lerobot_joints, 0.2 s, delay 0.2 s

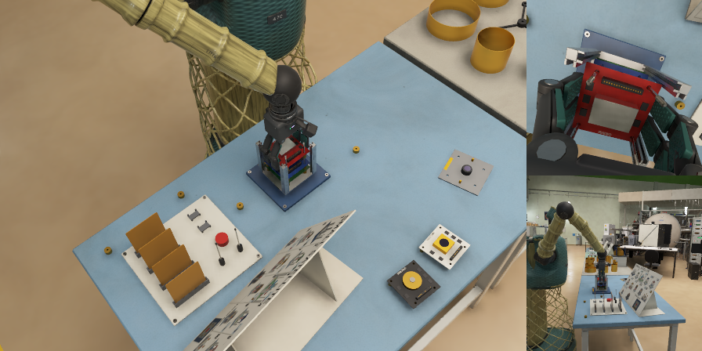R joints 146 32 26 128 -61 -47 47, 569 -192 992, 0 0 -100, 18 -98 0, 83. Torso joints 634. Base. Camera 1289 -560 2056, -53 22 -82, 49 87 -8
{"j1.pos": 145.9, "j2.pos": 32.1, "j3.pos": 26.1, "j4.pos": 128.4, "j5.pos": -60.5, "j6.pos": -47.3, "j7.pos": 47.2, "grip.pos": 74, "t1.pos": 634.5, "forward.pos": 0.0, "left.pos": 0.0, "turn_left.pos": 0.0}

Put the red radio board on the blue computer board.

{"j1.pos": 143.4, "j2.pos": 30.4, "j3.pos": 24.3, "j4.pos": 128.7, "j5.pos": -63.3, "j6.pos": -43.3, "j7.pos": 48.9, "grip.pos": 65, "t1.pos": 634.6, "forward.pos": 0.0, "left.pos": 0.0, "turn_left.pos": 0.0}
